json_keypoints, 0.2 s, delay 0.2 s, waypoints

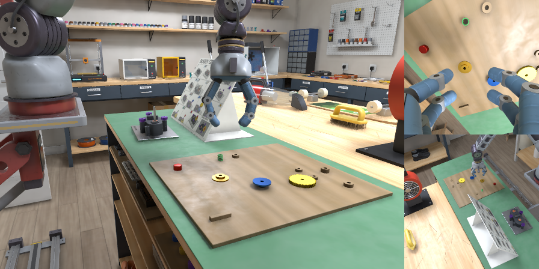R 616 -316 138, -8 -15 -99, 92 -39 -2, 49, tips 18 -33 147, 18 32 147, -18 31 147, -18 -32 147. Base. Camera 287 -894 289, 40 88 -27, 91 -41 0
{"arm": {"points": [625.9, -298.4, 256.7, 584.8, -302.6, 138.8, 648.1, -329.3, 137.8], "thumb": [18.1, -33.2, 146.6], "index": [18.4, 31.5, 146.6], "middle": [-18.4, 31.1, 146.6], "ring": [-18.4, -31.6, 146.9]}, "base": [0.0, 0.0, 0.000]}

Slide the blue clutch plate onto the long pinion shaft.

{"arm": {"points": [643.6, -400.6, 215.2, 607.8, -409.9, 96.4, 671.7, -424.2, 96.3], "thumb": [18.1, -30.6, 146.9], "index": [18.4, 30.6, 146.6], "middle": [-18.4, 30.2, 146.6], "ring": [-18.4, -29.7, 146.4]}, "base": [0.0, 0.5, 0.000]}
